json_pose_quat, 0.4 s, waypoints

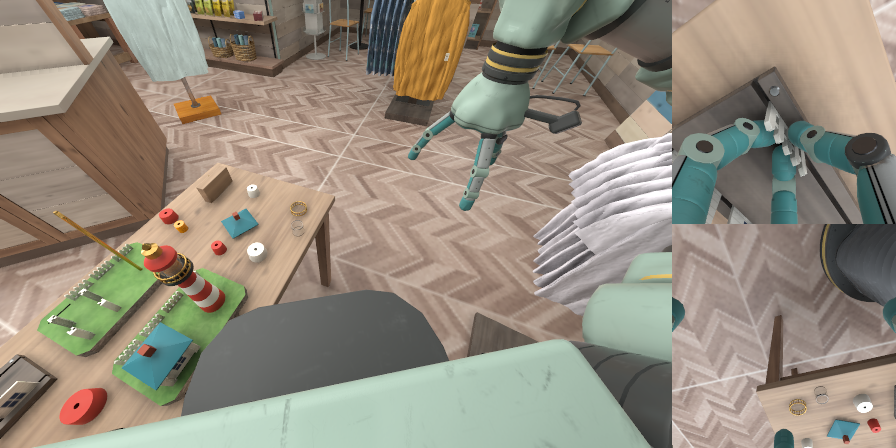R 383 -280 1082, 0 0 -100, -23 97 0, 142, tips 0 -82 147, 71 41 147, -71 41 147. L 45 820 772, 0 0 -100, 52 85 0, 9, tips 0 12 147, 11 -7 147, -11 -6 147. Base. Camera 97 -11 1339, 61 -10 -79, -17 -99 0
{"right": {"position": [0.383, -0.280, 1.082], "rotation": [0.000, 0.117, -0.993, 0.002], "gripper": 0.142, "thumb": [0.000, -0.082, 0.147], "index": [0.071, 0.041, 0.147], "middle": [-0.071, 0.041, 0.147]}, "left": {"position": [0.045, 0.820, 0.772], "rotation": [0.001, -0.272, -0.962, 0.000], "gripper": 0.009, "thumb": [0.000, 0.012, 0.147], "index": [0.011, -0.007, 0.147], "middle": [-0.011, -0.006, 0.147]}, "base": [0.000, 0.000, 0.000]}

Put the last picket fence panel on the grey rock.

{"right": {"position": [0.383, -0.279, 1.082], "rotation": [0.000, 0.116, -0.993, 0.001]}, "left": {"position": [0.045, 0.820, 0.771], "rotation": [0.002, -0.271, -0.962, -0.001], "gripper": 0.004, "thumb": [0.000, 0.012, 0.146], "index": [0.006, -0.003, 0.147], "middle": [-0.010, -0.006, 0.147]}}
